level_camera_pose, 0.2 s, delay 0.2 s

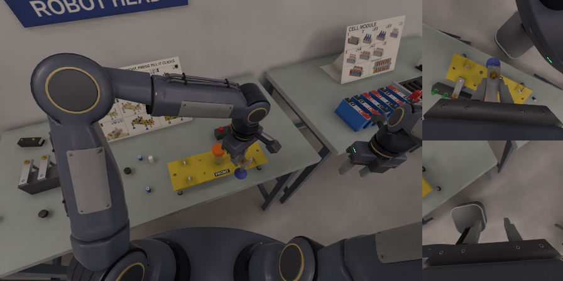R 430 528 269, 0 100 0, 99 0 -13, 50. L 84 517 315, -1 100 0, -76 -1 -65, 25. Base. Head 1 54. Camera 1594, 0 81 59, 100 0 0
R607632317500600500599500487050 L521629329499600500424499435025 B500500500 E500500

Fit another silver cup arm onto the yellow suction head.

L542644333500600500408500461000
